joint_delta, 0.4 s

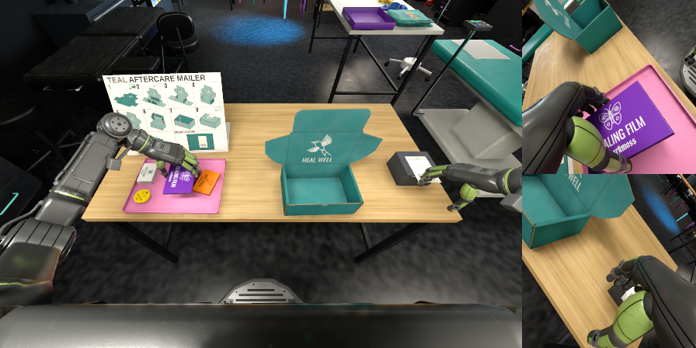R joints 34 102 -61 99 126 -31 -47, 372 -501 944, 0 0 -100, 91 42 0, 76, tips 15 1 124, 21 92 125, 4 92 126, -12 93 122, -27 93 108. L joints 37 42 -27 79 85 -89 -72, 480 272 892, 1 0 -100, -5 100 0, 84, tips 15 1 125, 21 -98 125, 4 -98 125, -13 -98 122, -28 -94 108. Torso joints 472. Base. Head 0 54. Camera 95 -1 1430, 58 0 -81, 0 -100 0

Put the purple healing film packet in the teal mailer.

R500499501500499500501499t500500500i499501501m500500500r500500500l500501500 L448475485706427562757486t499453494i499529501m500514500r500507501 B500500500 E500500
